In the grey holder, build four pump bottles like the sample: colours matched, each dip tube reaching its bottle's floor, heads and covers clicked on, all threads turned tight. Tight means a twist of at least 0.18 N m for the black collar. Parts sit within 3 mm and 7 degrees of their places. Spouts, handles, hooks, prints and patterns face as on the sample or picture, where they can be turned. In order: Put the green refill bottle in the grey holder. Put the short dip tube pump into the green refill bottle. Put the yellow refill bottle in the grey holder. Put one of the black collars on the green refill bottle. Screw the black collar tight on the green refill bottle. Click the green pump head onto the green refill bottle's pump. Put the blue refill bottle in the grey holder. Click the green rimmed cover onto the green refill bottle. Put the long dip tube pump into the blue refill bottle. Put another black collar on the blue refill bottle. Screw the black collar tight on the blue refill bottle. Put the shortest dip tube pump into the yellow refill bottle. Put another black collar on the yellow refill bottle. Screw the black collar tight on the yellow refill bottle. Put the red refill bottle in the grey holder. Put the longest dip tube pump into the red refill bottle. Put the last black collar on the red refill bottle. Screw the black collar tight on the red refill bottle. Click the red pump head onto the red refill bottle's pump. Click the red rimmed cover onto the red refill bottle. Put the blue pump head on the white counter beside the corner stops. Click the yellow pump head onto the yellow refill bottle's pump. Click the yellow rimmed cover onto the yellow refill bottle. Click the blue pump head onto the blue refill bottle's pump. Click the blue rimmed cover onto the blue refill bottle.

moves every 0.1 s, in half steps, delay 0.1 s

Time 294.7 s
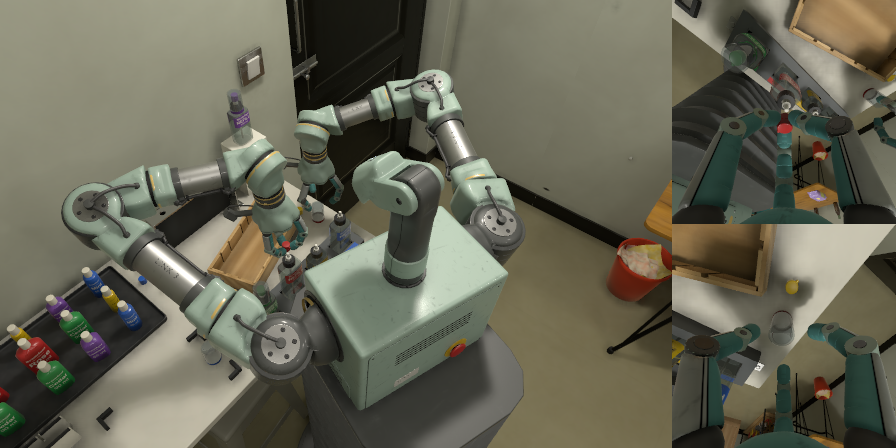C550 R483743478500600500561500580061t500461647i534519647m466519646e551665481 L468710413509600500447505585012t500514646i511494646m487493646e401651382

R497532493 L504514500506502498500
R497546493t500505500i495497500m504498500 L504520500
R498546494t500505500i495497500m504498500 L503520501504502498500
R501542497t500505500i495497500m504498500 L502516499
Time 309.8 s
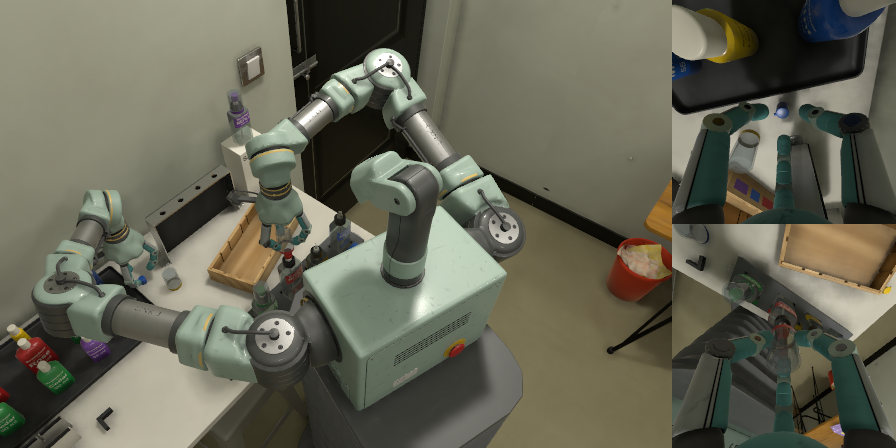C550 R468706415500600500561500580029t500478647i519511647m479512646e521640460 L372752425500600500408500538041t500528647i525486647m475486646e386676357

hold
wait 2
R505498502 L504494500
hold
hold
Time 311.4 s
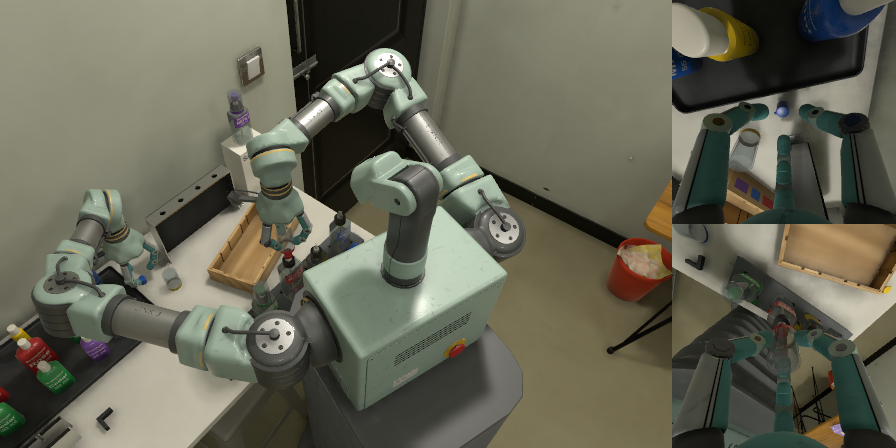C550 R468706415500600500561500580029t500478646i519511647m479512646e521640461 L372752425500600501408500538041t500528647i525486647m475486646e386676357

R505500496 L503514497498500501500t500495500i495503500m504502500
R508504492498500501500 L504530494
R508506492 L504540494t500495500i495503500m504502500
R505510496 L503534497t500495500i495503500m504502500
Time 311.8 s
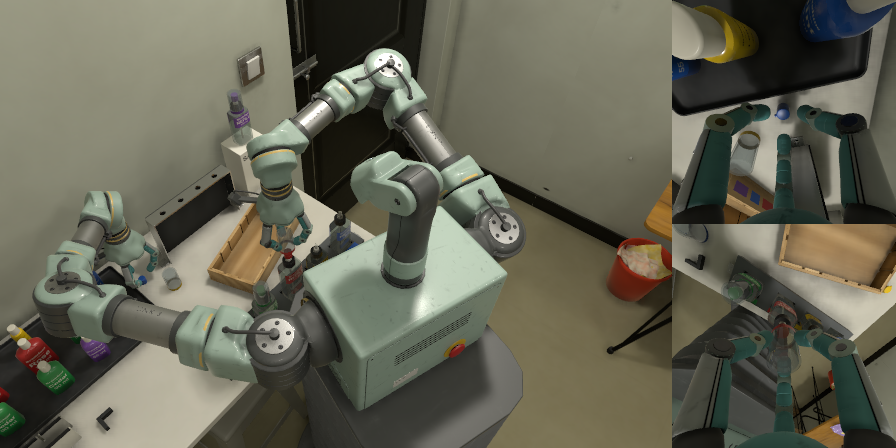C550 R468706415500600500561500580029t500478646i519511647m480512646e521640461 L372753425500600500408500538037t500526647i523487647m477486646e386677358

R504520498 L502520499500500500500t500495500i495503500m504502500
R504532498 Lt500495500i495503500m504502500
R504534498 Lt500495500i496503500m504503500
R504530498 Lt500495500i496503500m504503500
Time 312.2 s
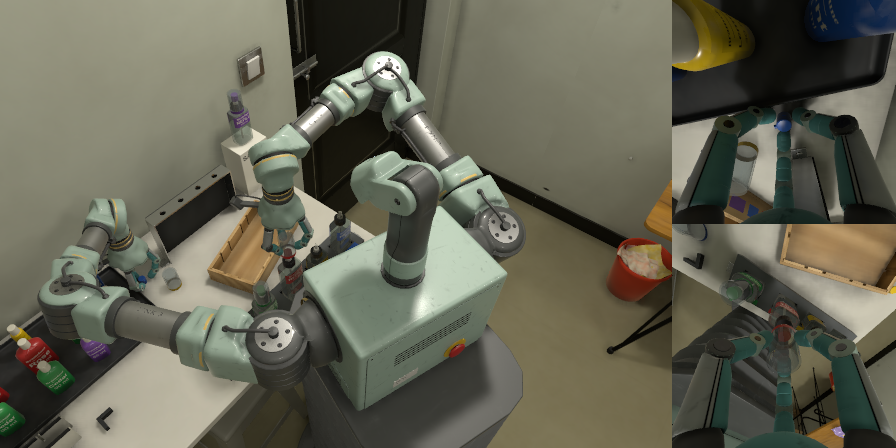C550 R469709414500600499561501580029t500478646i519511647m480512646e520642462 L372759425500600500408500538024t500520647i516490647m481489646e386680358

R502522499 Lt500495500i495503500m504503500
R504518498 Lt500499500i499501500m504502500
R504512500 Lm502501500
R504510500 Lt500494497i493505496m506503497
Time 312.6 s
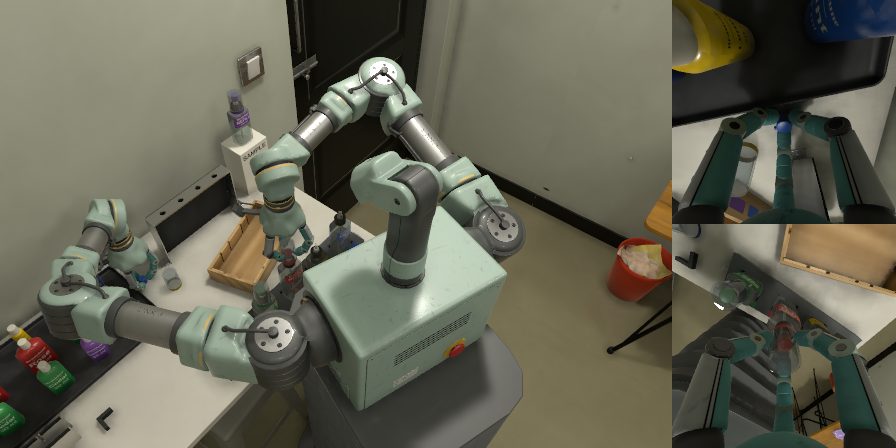C550 R469715414500600499561501580029t500478647i519511647m480512646e519646462 L372759425500600500408500538015t500515647i513492648m485492647e386680358

R504508500i487491493m510493495 Lt500488494i486508492m511506493
Rt501512495i486490493m512492494 Lt500489495
Rt501514494i485490492m515491493
Rt501514494
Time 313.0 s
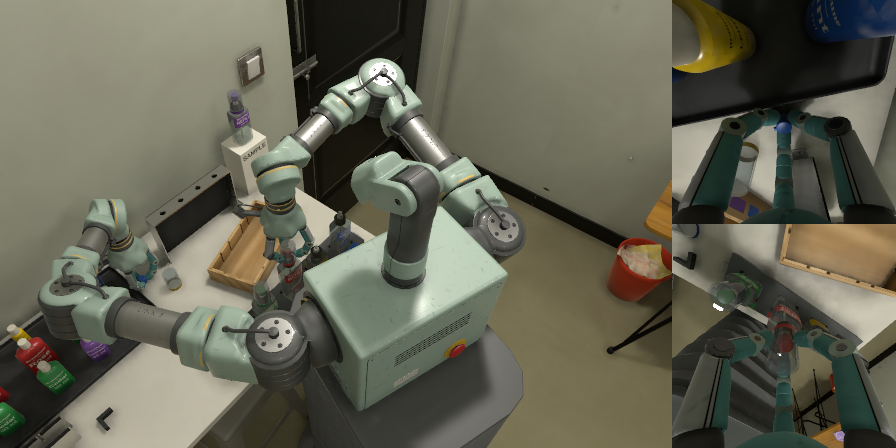C550 R469716414499600499561501580029t500477647i518510646m479511646e519646463 L372759425500600500408500538013t500514646i512493647m487492646e386680358

Rt501514494 L504496498t500491496m511506495
R504502498t501514494
R504490498
R504478498
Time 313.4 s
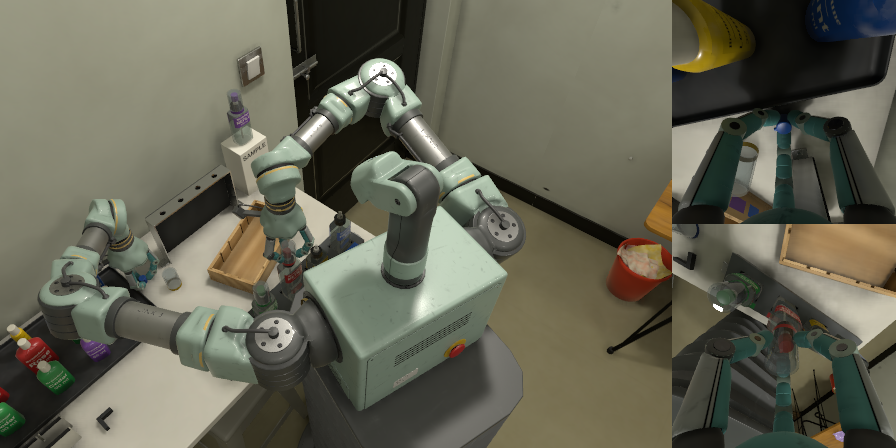C550 R469716414499600499561501580029t500478646i518511646m479511646e519646463 L372759425500600500408500538013t500513646i511493646m486492646e386680358

R504478500
Rt501510496i489492495m510494495
hold
hold
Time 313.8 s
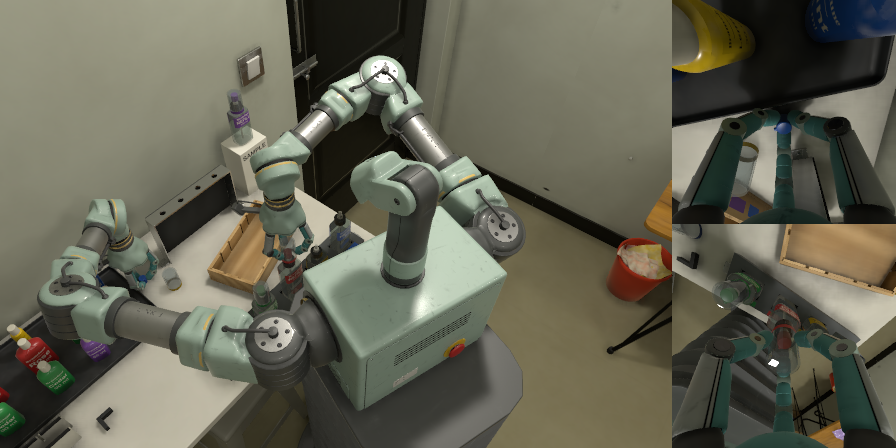C550 R469713414500600499560501580029t500478646i518511646m479512646e520644462 L372759425500600500408500538013t500513646i511493646m486492646e386680358

hold
hold
hold
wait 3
R499498498498500496500
